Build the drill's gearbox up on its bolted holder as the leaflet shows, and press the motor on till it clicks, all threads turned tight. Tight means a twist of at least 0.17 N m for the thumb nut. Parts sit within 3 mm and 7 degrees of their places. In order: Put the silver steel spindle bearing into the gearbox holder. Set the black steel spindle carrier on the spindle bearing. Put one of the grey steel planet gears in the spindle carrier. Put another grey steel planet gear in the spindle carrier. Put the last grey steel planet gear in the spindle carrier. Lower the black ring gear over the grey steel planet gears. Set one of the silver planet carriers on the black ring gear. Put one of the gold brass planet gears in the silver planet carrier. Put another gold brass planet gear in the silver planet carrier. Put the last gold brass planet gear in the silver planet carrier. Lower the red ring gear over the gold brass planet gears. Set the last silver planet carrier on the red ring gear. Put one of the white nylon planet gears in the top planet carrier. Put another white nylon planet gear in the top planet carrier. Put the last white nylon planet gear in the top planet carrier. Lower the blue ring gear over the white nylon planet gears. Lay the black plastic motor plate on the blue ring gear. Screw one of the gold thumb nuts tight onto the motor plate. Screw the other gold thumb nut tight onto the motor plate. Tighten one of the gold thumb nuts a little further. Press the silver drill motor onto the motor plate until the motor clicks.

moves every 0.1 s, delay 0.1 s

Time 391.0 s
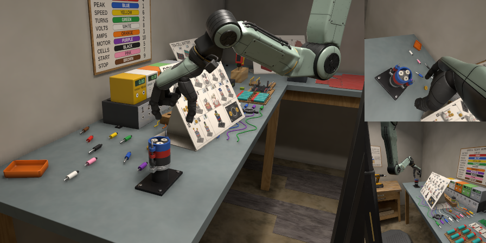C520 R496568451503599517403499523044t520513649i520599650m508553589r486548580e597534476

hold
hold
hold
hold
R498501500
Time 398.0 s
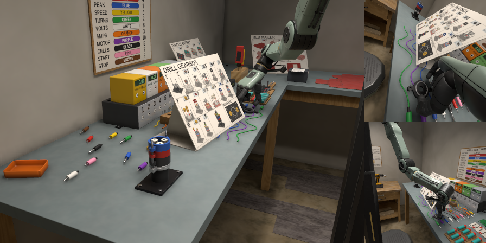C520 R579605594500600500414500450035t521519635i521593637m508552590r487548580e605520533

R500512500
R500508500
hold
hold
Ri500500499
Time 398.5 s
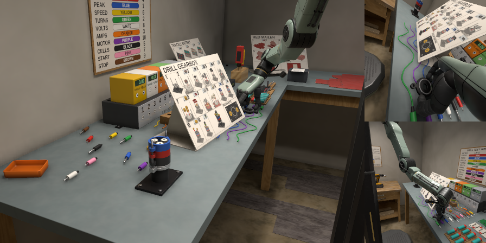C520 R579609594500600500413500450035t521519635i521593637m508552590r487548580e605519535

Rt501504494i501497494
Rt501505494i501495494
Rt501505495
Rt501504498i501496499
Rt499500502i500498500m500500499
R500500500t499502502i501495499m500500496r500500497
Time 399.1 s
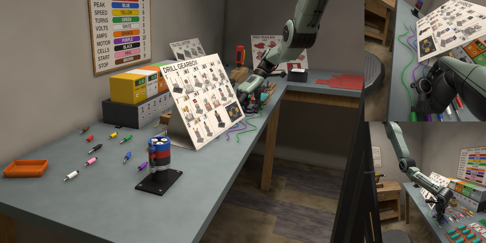C520 R579610594500600500413500450030t522523630i521591631m508552590r487548580e605519534

Rr500500496
Rt500504499m500500496
R500498500m500500496r500500496
R500493500m500500496
R500489500m500500496r500500497
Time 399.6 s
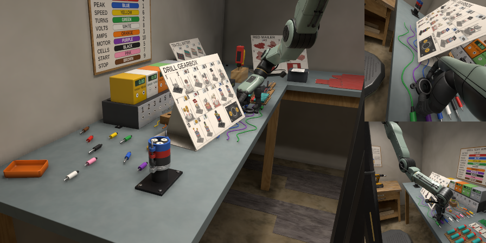C520 R579609594500600500413500450030t521522631i522590632m508553583r487548574e605520534

R500487500m500500496r500501497
R499482499500501500500
R498473498
R496465496500501500500m500501499r500501498
R492459493499502500500
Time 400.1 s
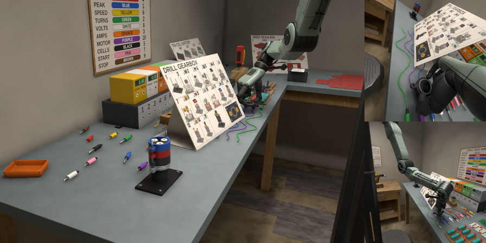C520 R579599594500600500413500451030t521522631i522590632m508553579r487549571e605522529

R487457489499504500500
R483457484499505500500
R479459480499506500500
R474463476499507500500
R470467472499508500500
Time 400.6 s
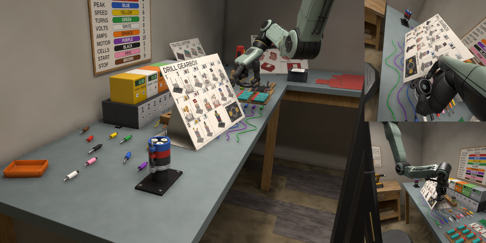C520 R571576586500600501409501458031t521522631i522590632m508554578r487550569e603527518

R468471468499509501500
R467475466499510501500
R466479464499511501500
R465482462499511501500
R465486461500511501500
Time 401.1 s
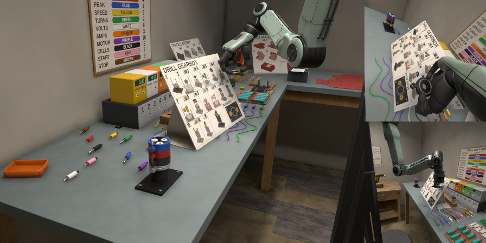C520 R554560569501600500403501476031t521522631i522590632m508554578r487550569e600532502

R466489460500512501500
R467491459499512501500
R467493458499511501500
R469495458500511501500
R471497459500511502500
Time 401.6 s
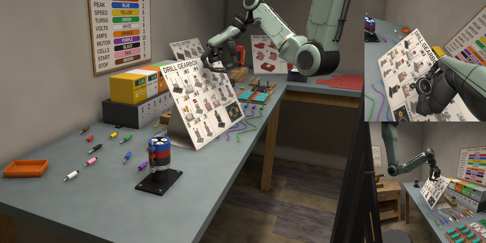C520 R534554544501600500400501500031t521522631i522590632m508554578r487550569e605535482

R473499462500511502500
R475500463499510501500
R477501464499509501500
R479501466500509501500
R480502466500509501500
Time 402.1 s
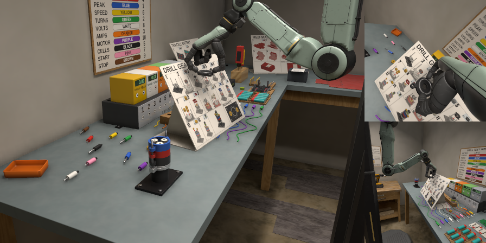C520 R521553525501600500402501518031t521522631i522590632m508554578r487550569e611534476

R480502466500509501500
R482503466500508501500
R482504466500508501500
R482505466499508501500
R483504465499508501500
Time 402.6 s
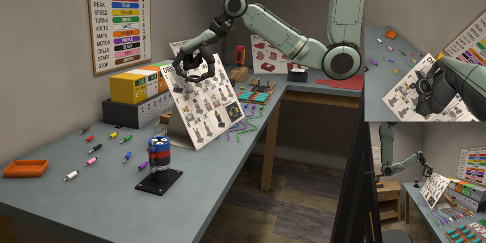C520 R511555506501600501406500535031t521522631i522590632m508554578r487550569e615534478

R483505463499509500500
R483506462500509500500
R482507460500510500500
R482508457499510500500
R482509454499510500500
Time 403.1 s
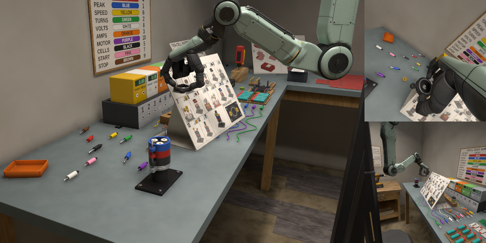C520 R501558485500600501414500551031t521522631i522590632m508554578r487550569e608535481

R483511452499511500500
R484512451499511500500
R485512451499511500500
R485513452499511500500
R487514455500510500500
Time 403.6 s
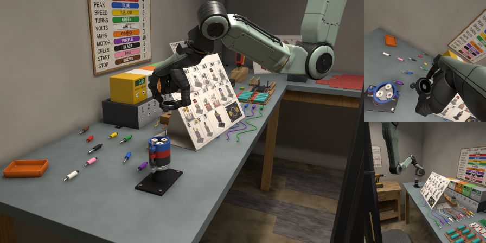C520 R491565455500600500429500570031t521522631i522590632m508554578r487550569e588533471

R490514459500509500500
R493513470499507500500
R496511481499504500500
R498506491499502500500
hold
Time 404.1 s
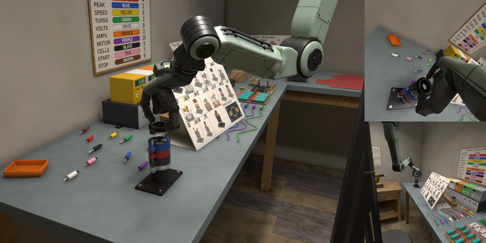C520 R487572438500600501439499579031t521522631i522590632m508554578r487550569e579530463

hold
hold
R501506500499499501500
R501512500498499502500
R501511501
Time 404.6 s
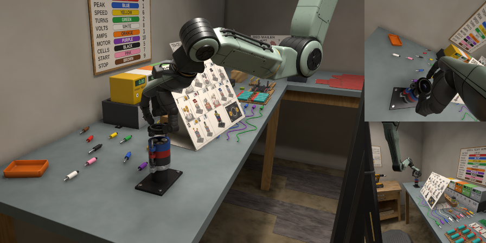C520 R487573437499600500439500579031t521522631i522590632m508554578r487550569e580530463

R500506501
R500505500
R500506500
R500506500
R500505500
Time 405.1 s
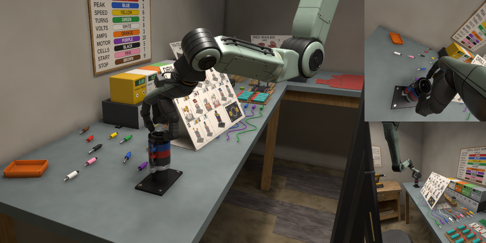C520 R487578437498600498438500579031t521522631i522590632m508554578r487550569e581530464

hold
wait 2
Rt501502500i500498500
Rt501500500i500499500
Rt500499501i500501501
Rt499499502i500501502
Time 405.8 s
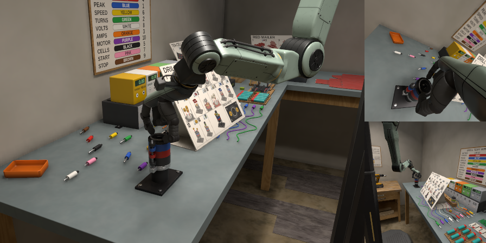C520 R487579437498600498438500579031t521522631i522590632m508554578r487550569e581530464

Rt499498503i500502503
Rt499498504i499502504
Rt499498504
Rt498498503i499501502
R500495501t498499502
R500484501t500500501
R500477500t501501499i500501501m500499504r500499503
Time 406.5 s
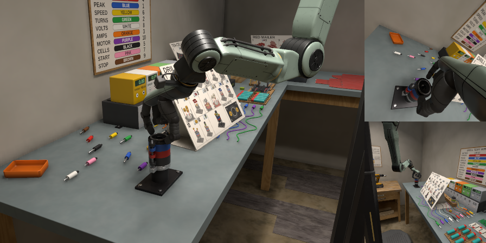C520 R487576438498600498438500579036t519518638i521593637m508554578r487550569e581530464

R500477500m500499507r500499506
R500484500m500499508r500499507
R500492500m500500507r500499507
Rt500499500
hold
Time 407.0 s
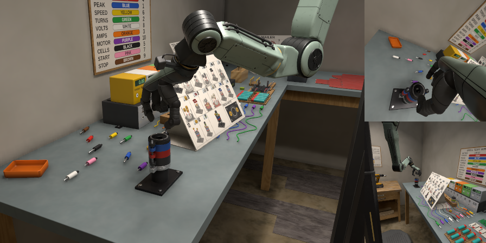C520 R487569438498600498438500579035t520519636i521594638m508552588r487549578e580530464

Rm500500501r500500501
Rt500499501i499501502
Rt501494506i498508507
Rt503484511i498519511
Rt499476510i500522509
Rt496476505i501517504
Rt499485501i501509501
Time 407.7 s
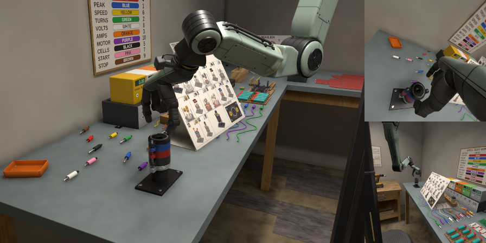C520 R487569438498600498438500579061t522503647i518613649m508552589r487548579e580530464

Rt500493499i501506499
Ri500504499
hold
R500499502t500504501i500496501
R499496505t500508501i500491501
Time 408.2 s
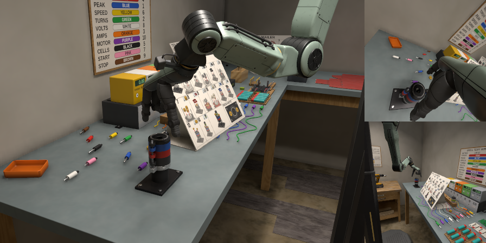C520 R487569438498600498438500579082t520487647i520625648m508552589r487548579e580530464

R498496507t500511501i500490501
R498498509t500511500i500491500
R498500510t500511500i500491500
R498500509t500511500i500490500
R498501509t500511500i500489500
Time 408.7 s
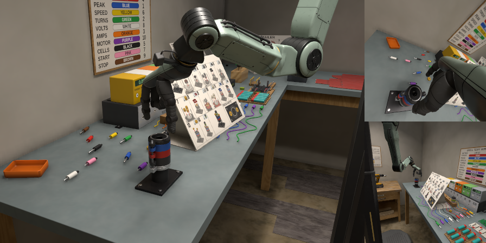C520 R486568442498600498438500579058t520503649i520609650m508552589r487548579e581530465

R498502510t500511500i500489500
R498502510t500511500i500489500
R498503509t500510500i500489500
R498503509t500510500i500489500
R498503509t500509500i500495500
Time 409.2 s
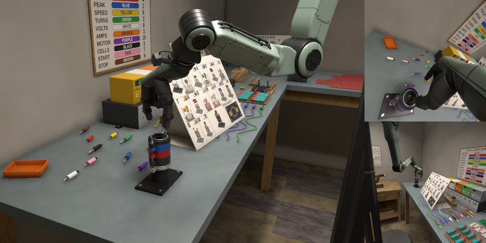C520 R485569447499600498438500579033t520519649i520591650m508552589r487548579e582531467

R498502509t500508500i500495500
R498503509t500502500i500496500
R498503509500499500500t500499500i500499500
R499503509t500503499i500496499m500500499r500500499
R499504509t500501500i500499500m500500501r500500501
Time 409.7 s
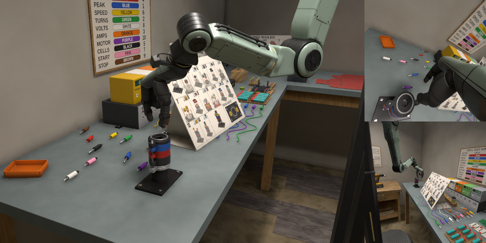C520 R484571452499600498438500578023t520526649i520585650m508552589r487548579e583531469

R498504509i500498500
R498504509t500504500i500496500m500500498r500500499
R498504508500499500500t500501500i499500500m499500500r499500500
R498504508i500501500r499500500
R498503509r500500501
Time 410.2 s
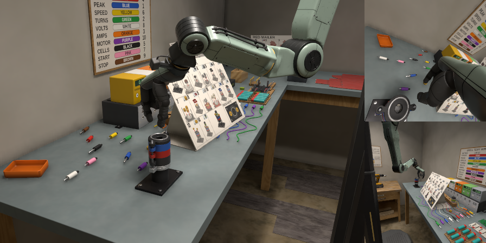C520 R483573457499600498437501578018t520530649i520582650m508552588r486548579e583532471

R498504509500499500500i500501500
R498504508
R499504508500499500500
R499504509
R498505509501499501500
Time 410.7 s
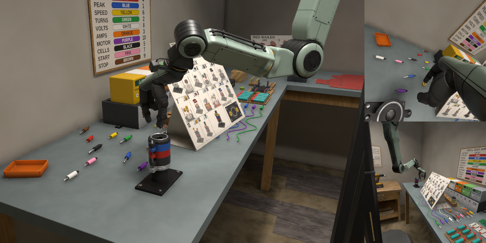C520 R482575462499600498436501577020t520529649i520583650m508552589r487548580e584532473

R498505509501498500500
R499505508500498500500
R499504508
R498504508500499500500
R498505508500498500500
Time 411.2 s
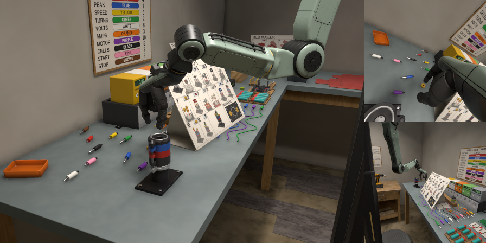C520 R481578466499600498434500575020t520529649i520583650m508552589r487548580e586532474

R498505508500498500500
R498505508500498500500
R498505508
R498505508500498501500
R499505508
